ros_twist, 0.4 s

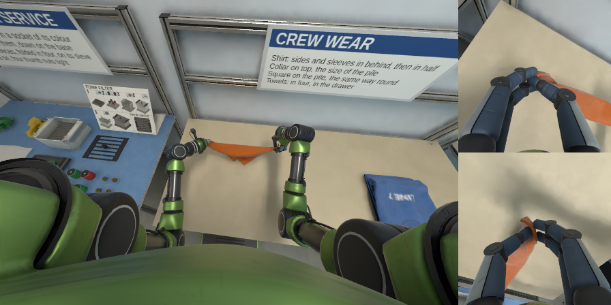R 562 -210 982, 3 0 -100, -87 -49 -3, 0, tips 0 -10 145, 12 6 146, -12 6 147. L 563 193 980, 67 -1 -74, 24 -94 23, 0, tips 0 -4 142, 12 -4 147, -12 4 142. Base. Head 6 60. Camera 99 7 1698, 49 5 -87, 10 -100 0

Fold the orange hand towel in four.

right_twist: {linear: {x: 0.071, y: -0.002, z: -0.077}, angular: {x: 0.00, y: 0.05, z: 0.00}}
right_gripper: {position: 0.000}
right_thumb: {thumb_x: 0.000, thumb_y: 0.000, thumb_z: 0.000}
right_index: {index_x: 0.000, index_y: 0.000, index_z: 0.000}
right_middle: {middle_x: 0.000, middle_y: 0.000, middle_z: 0.000}
left_twist: {linear: {x: 0.072, y: -0.001, z: -0.077}, angular: {x: 0.00, y: 0.00, z: 0.00}}
left_gripper: {position: 0.000}
left_thumb: {thumb_x: 0.000, thumb_y: 0.000, thumb_z: 0.000}
left_index: {index_x: 0.000, index_y: 0.000, index_z: 0.000}
left_middle: {middle_x: 0.000, middle_y: 0.000, middle_z: 0.000}
cmd_vel: {linear: {x: 0.000, y: 0.000}, angular: {z: 0.000}}
head: {pan: 0.00, tilt: 0.00}
